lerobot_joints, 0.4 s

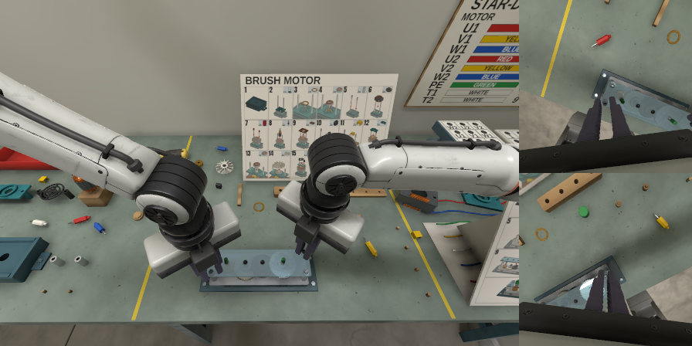R joints 77 33 -88 122 78 -92 127, 342 -95 73, 0 0 -100, -62 -79 0, 8. L joints 114 23 -126 130 92 -57 130, 301 96 73, 0 0 -100, 52 -86 0, 18. Torso joints 382. Base. Head 0 48. Camera 149 0 530, 67 0 -74, 0 -100 0
{"right_j1.pos": 77.1, "right_j2.pos": 33.0, "right_j3.pos": -87.8, "right_j4.pos": 122.0, "right_j5.pos": 78.1, "right_j6.pos": -91.8, "right_j7.pos": 126.6, "right_grip.pos": 6, "left_j1.pos": 114.4, "left_j2.pos": 22.7, "left_j3.pos": -125.8, "left_j4.pos": 129.7, "left_j5.pos": 92.4, "left_j6.pos": -56.5, "left_j7.pos": 130.3, "left_grip.pos": 14, "t1.pos": 382.3, "forward.pos": 0.0, "left.pos": 0.0, "turn_left.pos": 0.0, "pan.pos": 0.0, "tilt.pos": 48.1}

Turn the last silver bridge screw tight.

{"right_j1.pos": 76.2, "right_j2.pos": 33.0, "right_j3.pos": -86.8, "right_j4.pos": 121.7, "right_j5.pos": 77.9, "right_j6.pos": -92.5, "right_j7.pos": 137.3, "right_grip.pos": 14, "left_j1.pos": 114.2, "left_j2.pos": 22.9, "left_j3.pos": -125.7, "left_j4.pos": 129.5, "left_j5.pos": 92.6, "left_j6.pos": -56.7, "left_j7.pos": 141.3, "left_grip.pos": 0, "t1.pos": 382.3, "forward.pos": 0.0, "left.pos": 0.0, "turn_left.pos": 0.0, "pan.pos": -0.1, "tilt.pos": 48.0}
